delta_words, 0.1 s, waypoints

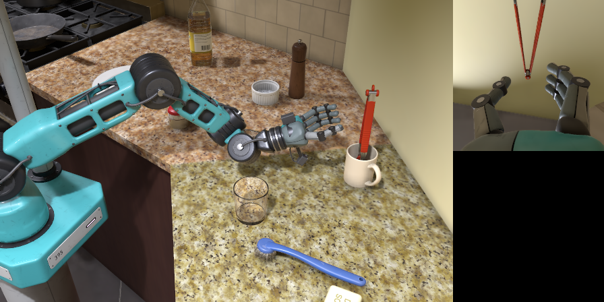R 237 631 957, 94 -34 -1, 5 10 99, 55, tips 0 -36 122, 19 34 123, 0 34 123, -19 34 123. Camera 808, -2 60 80, 100 3 0

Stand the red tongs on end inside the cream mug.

R left 25 up 16 tipaway 0 close 1t500499500i500500500m500500500r500499500
